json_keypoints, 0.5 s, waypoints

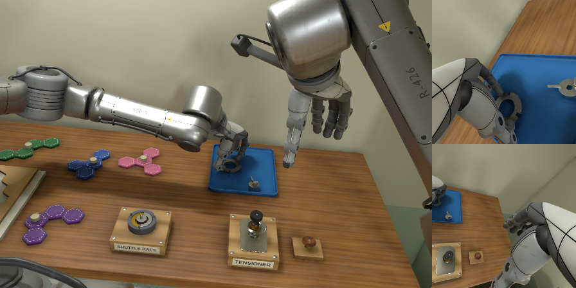R 592 -235 302, 0 0 -100, 100 0 0, 104, tips 9 -10 133, 25 112 135, 7 113 135, -11 113 131. L 794 38 15, 0 0 -100, -100 2 0, 29, tips 14 -19 125, 17 -81 125, 7 -48 75, -11 -44 67. Camera 69 -454 639, 67 50 -54, 64 -77 7
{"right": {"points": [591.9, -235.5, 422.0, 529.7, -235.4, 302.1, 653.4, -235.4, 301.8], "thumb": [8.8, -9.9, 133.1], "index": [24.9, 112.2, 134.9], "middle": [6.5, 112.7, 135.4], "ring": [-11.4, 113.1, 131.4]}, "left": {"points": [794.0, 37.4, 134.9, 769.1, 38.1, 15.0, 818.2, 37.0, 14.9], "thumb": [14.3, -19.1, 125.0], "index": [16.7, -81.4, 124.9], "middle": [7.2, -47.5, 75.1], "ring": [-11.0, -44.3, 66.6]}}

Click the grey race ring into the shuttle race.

{"right": {"points": [591.5, -235.4, 422.3, 529.4, -235.4, 302.4, 653.1, -235.4, 302.1]}, "left": {"points": [794.0, 37.1, 136.8, 776.8, 37.7, 16.8, 810.9, 36.9, 16.7], "thumb": [15.3, -31.5, 122.2], "index": [18.3, -70.4, 121.4], "middle": [7.2, -47.5, 71.8], "ring": [-11.0, -45.4, 63.9]}}
